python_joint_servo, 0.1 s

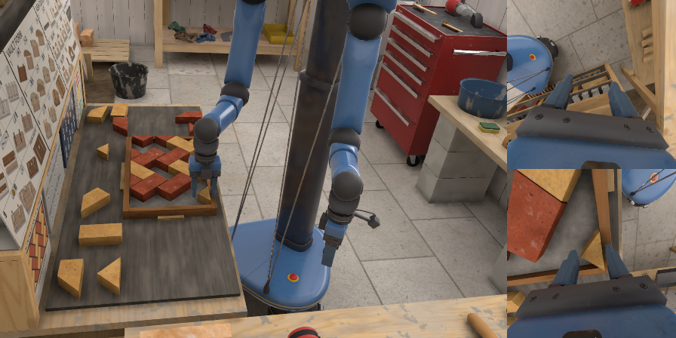R joints -26 17 83 0 -101 -25, 498 -14 64, 0 0 -100, -77 64 0, 49. L joints 30 16 89 0 -106 -102, 473 442 91, 0 0 -100, 95 30 0, 66. Torso joints 716. Base. Camera 1415 831 971, -68 -49 -54, -63 77 10
right.servo_j([-0.451, 0.305, 1.450, 0.001, -1.754, -0.429])
right.gripper.move(0.049)
left.servo_j([0.523, 0.287, 1.562, -0.002, -1.850, -1.789])
left.gripper.move(0.066)
torso.move(0.716)
base.move(0.000, 0.000, 0.000)

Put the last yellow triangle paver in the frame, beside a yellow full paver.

right.servo_j([-0.446, 0.307, 1.487, 0.001, -1.793, -0.433])
base.move(0.000, 0.000, 0.001)
